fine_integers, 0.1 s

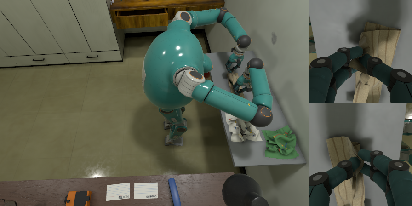R 372 -112 926, -1 -1 -100, -100 0 1, 0, tips 0 -9 145, 12 5 147, -12 4 147. L 377 81 916, 0 -1 -100, 100 1 0, 0, tips 0 7 146, 12 -5 146, -12 -3 147. Base. Camera -124 -741 1840, -3 53 -85, 100 -2 -5
37223,-11211,92570,22109,-22099,-26,0,0,-866,14532,1152,456,14717,-1151,372,14691,37688,8091,91596,22035,22284,-163,0,0,710,14575,1151,-466,14642,-1151,-312,14743,0,0,0

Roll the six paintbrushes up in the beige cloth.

38523,-11312,93569,22100,-22110,-16,0,0,725,13767,1152,-895,14057,-1151,-864,14109,38888,8191,92396,22034,22286,-158,58,0,-974,13732,1151,697,14066,-1151,1143,14007,1,1,0
